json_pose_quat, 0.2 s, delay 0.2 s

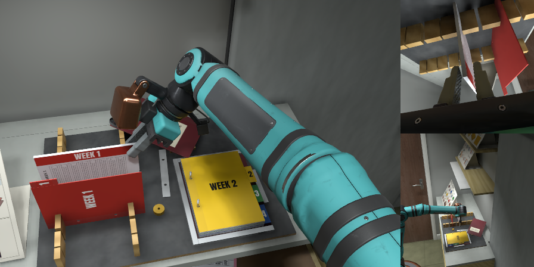R 721 -262 950, 42 48 -77, -75 66 0, 20. Base. Camera 294 136 1572, 38 -59 -71, -81 -58 5
{"arm": {"position": [0.721, -0.262, 0.950], "rotation": [0.312, -0.387, 0.856, 0.142], "gripper": 0.020}, "base": [0.000, 0.000, 0.000]}

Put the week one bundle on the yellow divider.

{"arm": {"position": [0.720, -0.263, 0.952], "gripper": 0.000}}
